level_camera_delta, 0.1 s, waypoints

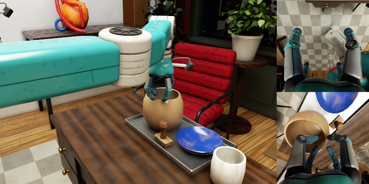R 66 297 690, -1 100 2, -87 1 -49, 35, tips 0 -25 123, 25 0 123, 0 24 123, -24 0 123. L -444 142 647, 0 100 0, 98 0 -19, 126, tips 0 73 123, 73 0 123, 0 -73 123, -73 0 123. Camera 443, 0 38 92, 100 1 0

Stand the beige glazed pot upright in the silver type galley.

R502457507516500495500t500500500i500500500m500500500r499500500 L500500500500500500500
